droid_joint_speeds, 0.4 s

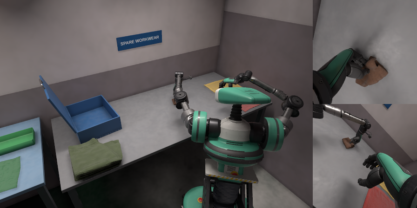R joints 123 35 -73 102 -88 64 -163, 553 37 203, 12 17 -98, 57 79 21, 48, tips 15 15 125, 21 79 126, 4 78 126, -13 79 121, -27 81 109. L joints 114 30 -76 25 75 -101 9, 660 390 33, -60 -13 -79, -75 -23 61, 6, tips 16 -36 125, 21 -58 126, 3 -57 125, -13 -52 122, -28 -52 109. Torso joints 91. Base. Camera -898 207 1003, 81 21 -55, 22 -97 -4

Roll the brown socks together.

[0.00, 0.00, 0.00, 0.00, 0.00, 0.00, 0.00, 0.50, 0.000, 0.000, 0.000, 0.000, 0.000, 0.000, 0.000, 0.000, 0.000, 0.000, 0.000, 0.000, 0.000, 0.000, 0.000, -0.07, 0.28, 0.05, 0.55, 0.01, 0.07, 0.25, 0.61, -0.011, 0.141, 0.043, 0.004, -0.100, 0.023, 0.000, -0.087, 0.013, -0.004, -0.080, 0.004, -0.001, -0.072, 0.006, 0.000, 0.000, 0.000, 0.000]
